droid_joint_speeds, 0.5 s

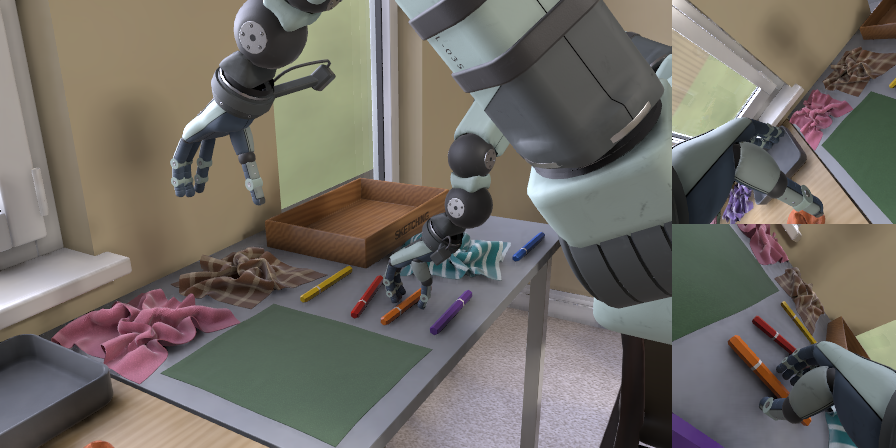R joints 113 31 36 121 39 38 -11, 472 -182 755, 0 -1 -100, 100 -3 0, 36, tips 13 15 104, 17 63 105, 4 64 105, -10 64 102. L joints 152 25 42 110 48 -10 -11, 524 158 1025, 0 0 -100, -100 0 0, 81, tips 13 10 103, 18 -89 104, 3 -89 105, -11 -90 102. Torso joints 646. Base. Camera 13 657 1223, 55 -77 -33, -82 -57 -4

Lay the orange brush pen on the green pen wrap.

[-0.01, 0.00, -0.01, -0.01, -0.01, 0.01, -0.01, 0.55, 0.000, 0.000, 0.000, 0.000, 0.000, 0.000, 0.000, 0.000, 0.000, 0.000, 0.000, 0.000, 0.00, 0.00, 0.00, 0.00, 0.00, 0.00, 0.00, 0.00, 0.000, 0.000, 0.000, 0.000, 0.000, 0.000, 0.000, 0.000, 0.000, 0.000, 0.000, 0.000, 0.000, 0.000, 0.000, 0.000]
